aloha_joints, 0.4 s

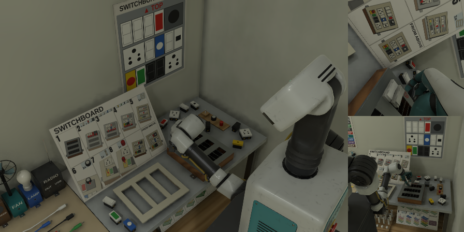R joints 20 -3 94 -30 -76 -4, 526 -305 84, -6 -45 -89, 99 -12 0, 35, tips 14 12 125, 15 81 126, 6 43 68, -10 41 60, -22 40 54. Torso joints 368. Base. Camera -114 526 1051, 50 -60 -63, -76 -65 0
[0.344, -0.060, 1.637, -0.521, -1.321, -0.074, 0.37, 0.014, 0.012, 0.125, 0.015, 0.081, 0.126, 0.006, 0.043, 0.068, -0.010, 0.041, 0.060, -0.022, 0.040, 0.054, 0.368, 0.000, 0.000, 0.000]

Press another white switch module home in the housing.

[0.267, -0.065, 1.675, -0.529, -1.286, -0.058, 0.37, 0.015, 0.012, 0.125, 0.015, 0.082, 0.126, 0.006, 0.044, 0.074, -0.010, 0.041, 0.063, -0.021, 0.038, 0.058, 0.368, 0.000, 0.000, 0.000]
